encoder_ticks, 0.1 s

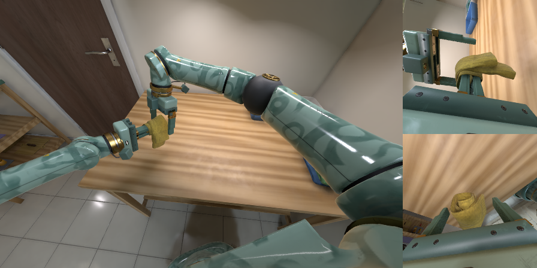R joints 95 6 -79 61 -122 109 80, 570 13 149, -13 22 -97, -88 -48 1, 100. L joints 78 48 -89 106 84 -4 74, 562 46 147, 47 -85 -24, -7 24 -97, 4. Torso joints 257. Base. Head -17 49. Camera 175 -23 509, 63 -19 -75, -29 -96 0
3130,2117,1147,2736,658,3294,2960,100,2932,2592,1035,3259,3003,2008,2893,4,257,0,0,2048,1853,2603

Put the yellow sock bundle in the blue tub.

3101,2109,1144,2733,650,3265,2973,100,2933,2592,1034,3259,3006,2009,2893,0,257,0,0,2048,1851,2603
